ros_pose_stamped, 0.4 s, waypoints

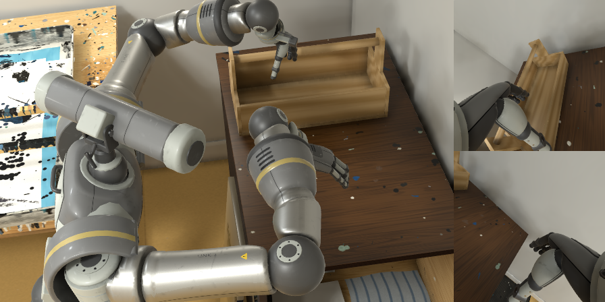R 596 47 235, 0 0 -100, 100 0 0, 81, tips 13 -10 103, 18 89 104, 3 90 105, -11 90 102, -24 88 86. L 592 450 233, -9 -7 -99, -60 -79 11, 81, tips 13 10 103, 18 -89 104, 3 -89 105, -11 -90 102, -24 -88 86. Camera 376 -1025 1335, 3 74 -68, 99 -11 -8
right_pose: {position: {x: 0.5955, y: 0.0471, z: 0.2345}, orientation: {x: -0.707, y: -0.707, z: 0.000, w: 0.000}}
right_gripper: {position: 0.0806}
right_thumb: {thumb_x: 0.0125, thumb_y: -0.0103, thumb_z: 0.1033}
right_index: {index_x: 0.0178, index_y: 0.0890, index_z: 0.1043}
right_middle: {middle_x: 0.0033, middle_y: 0.0896, middle_z: 0.1053}
right_ring: {ring_x: -0.0106, ring_y: 0.0899, ring_z: 0.1022}
right_little: {little_x: -0.0237, little_y: 0.0878, little_z: 0.0858}
left_pose: {position: {x: 0.5917, y: 0.4499, z: 0.2329}, orientation: {x: 0.946, y: -0.320, z: -0.033, w: 0.049}}
left_gripper: {position: 0.0806}
left_thumb: {thumb_x: 0.0126, thumb_y: 0.0103, thumb_z: 0.1033}
left_index: {index_x: 0.0177, index_y: -0.0890, index_z: 0.1043}
left_middle: {middle_x: 0.0033, middle_y: -0.0895, middle_z: 0.1053}
left_ring: {ring_x: -0.0106, ring_y: -0.0901, ring_z: 0.1021}
left_little: {little_x: -0.0236, little_y: -0.0879, little_z: 0.0857}

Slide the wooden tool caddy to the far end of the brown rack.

right_pose: {position: {x: 0.5869, y: 0.0037, z: 0.2347}, orientation: {x: -0.707, y: -0.707, z: 0.000, w: 0.000}}
left_pose: {position: {x: 0.6285, y: 0.4510, z: 0.2125}, orientation: {x: 0.972, y: -0.227, z: -0.037, w: 0.056}}
left_gripper: {position: 0.0630}
left_thumb: {thumb_x: 0.0127, thumb_y: -0.0026, thumb_z: 0.1042}
left_index: {index_x: 0.0177, index_y: -0.0755, index_z: 0.1053}
left_middle: {middle_x: 0.0034, middle_y: -0.0762, middle_z: 0.1052}
left_ring: {ring_x: -0.0105, ring_y: -0.0765, ring_z: 0.1022}
left_little: {little_x: -0.0235, little_y: -0.0786, little_z: 0.0900}
